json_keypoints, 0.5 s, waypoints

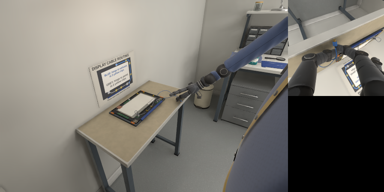R 666 -505 850, 63 46 -63, -8 84 53, 45, tips 0 -5 169, 15 6 174, -15 118 163. Base. Camera 164 330 1468, 61 -59 -52, -72 -70 -5
{"arm": {"points": [590.9, -559.8, 925.0, 669.0, -531.7, 832.5, 663.7, -477.4, 867.0], "thumb": [0.0, -5.2, 169.4], "index": [15.2, 5.7, 174.1], "middle": [-15.2, 117.9, 162.7]}, "base": [0.0, 0.0, 0.000]}

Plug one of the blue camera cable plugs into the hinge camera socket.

{"arm": {"points": [590.4, -560.0, 924.9, 668.9, -535.4, 830.2, 662.9, -474.2, 869.1], "thumb": [0.0, -17.7, 176.5], "index": [15.2, -1.5, 168.7], "middle": [-15.2, 119.0, 162.3]}, "base": [0.3, -0.3, 0.000]}
